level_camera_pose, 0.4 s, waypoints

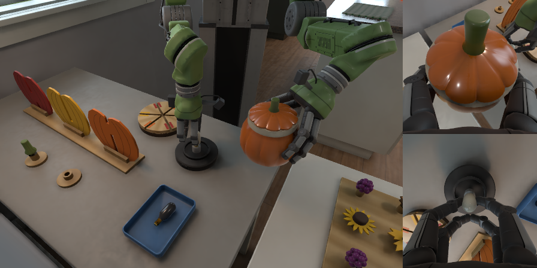R -33 452 504, 0 100 1, -12 1 -99, 19, tips 17 -18 146, 18 17 146, -18 6 142, -18 -5 142. L 163 356 400, -65 72 -24, -34 0 94, 121, tips 19 69 148, 18 -68 147, -18 -67 147, -18 68 147. Base. Camera 528, 0 66 75, 100 0 0
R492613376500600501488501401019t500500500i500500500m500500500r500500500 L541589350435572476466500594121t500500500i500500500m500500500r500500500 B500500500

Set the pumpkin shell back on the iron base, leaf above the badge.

R491613376500600500487500401020t500499500i500501500m500501500r500499500 L541589350435572476466500594106t498481504i504548502m504538503r502450501
